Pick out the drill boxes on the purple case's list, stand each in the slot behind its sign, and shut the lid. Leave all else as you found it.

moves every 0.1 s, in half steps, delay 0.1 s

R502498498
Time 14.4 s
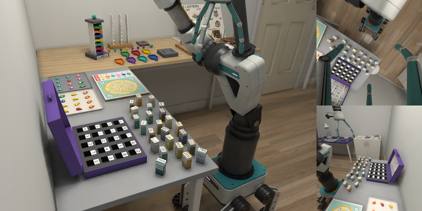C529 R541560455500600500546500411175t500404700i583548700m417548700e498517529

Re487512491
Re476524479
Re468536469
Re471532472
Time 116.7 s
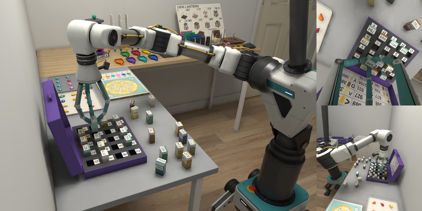C529 R443621443501600498541498409018t500486698i514508699m486508699e499570515

R504538501
R502534500
R502528498
R502518498
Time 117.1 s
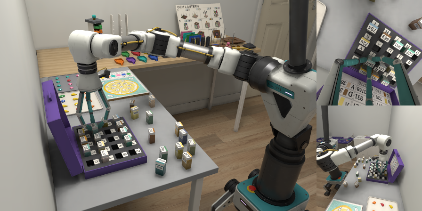C529 R443628443501600498542497409018t500486698i514508699m486508699e498573517

R504508499
hold
hold
Rt500506498i486495495m514495494
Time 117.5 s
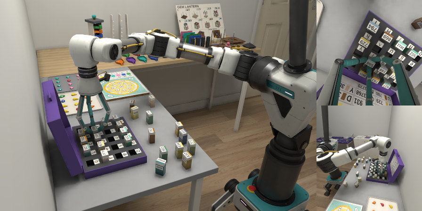C529 R443631443501600497542497409018t500486698i514508699m485508699e498574517

hold
Rt500503499i493498498m507497498
Rt500500501i500499500m500500501
Rt500499500i501500500m499500501
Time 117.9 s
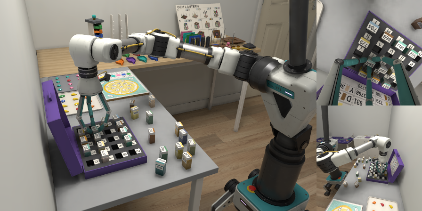C529 R443631443501600498542497409019t500486698i514508699m485508699e498574517

Rt500498500i501501500m499501500
Ri502501500m499501500
Rt500497500i502502500m498502500
hold
Rt500497500i502501500
hold
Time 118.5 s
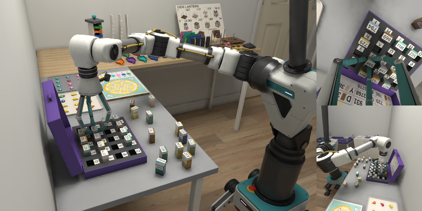C529 R443631443501600498542497409028t500481699i518510699m482510700e498574517

Rt500498501
R502482500
R504458501t500499501
R515440515
R536438542
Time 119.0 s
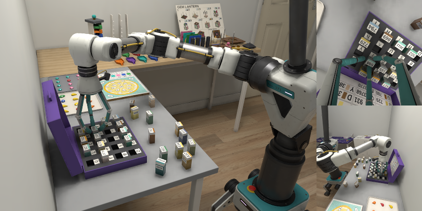C529 R443629443501600497542497409029t500479700i518510699m481510700e498573517

R557454573e518486583
R571474594502500500500
R579490602
R583500605
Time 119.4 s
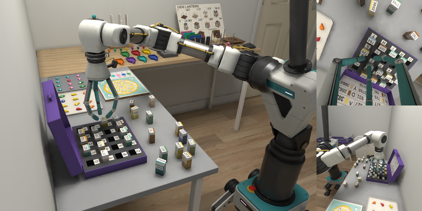C529 R450621453500600497542498409030t500479700i518510699m481510700e501570529

R583502605
R583500605502502498500e547520612
R583500605e552520607
R583502605e557520601
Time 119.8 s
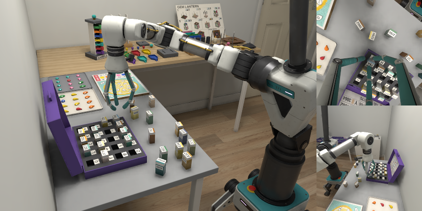C529 R463621470500600498541498409030t500479700i518510699m481510700e508573549

R581502604502500498500e561524598
R583500605
R581500604
R581502602
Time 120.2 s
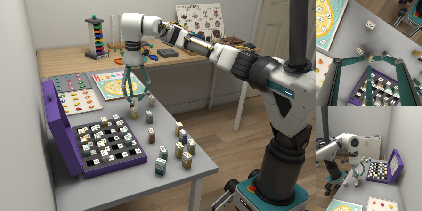C529 R477622488500600499541499409030t500479700i518510699m481510700e518577566

R576500597
R570500586502500498500
R552504564
R531510537
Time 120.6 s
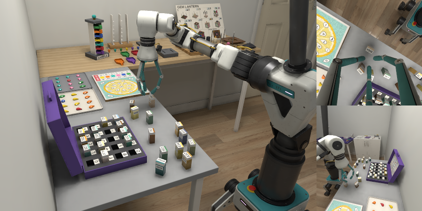C529 R489623505500600499541499409030t500479700i518510699m481510700e531583580

R514512513
hold
R502502498
hold
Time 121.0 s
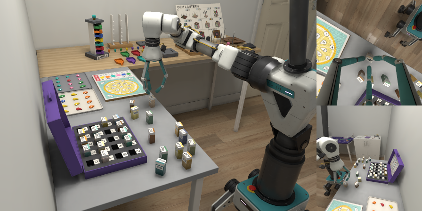C529 R493625509500600500541500409030t500479700i518510699m481510700e535585584

hold
R502518498
R502538498
R502546500
R502538500t500504500i498499500m503499500
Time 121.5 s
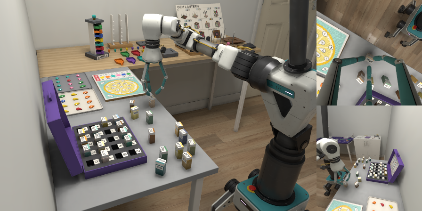C529 R493627509501600500541500409030t500479700i518510699m481510700e536586584

R502522498500500502500t500506500i496498500m505498500
R502512498t500506500i496498500
Rt500501500i499500500m501499500
Rt500504498i495497498m505497498
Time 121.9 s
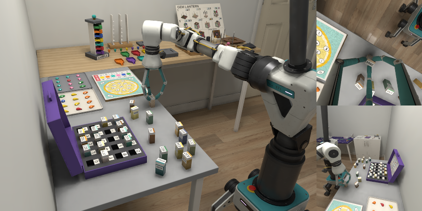C529 R493633509500600500541500409022t500484700i516509700m485509700e537587585

R502496498t500508497i490494496m511494496
R502490498t500510496i486492495m514492495
R502464498
R500436498
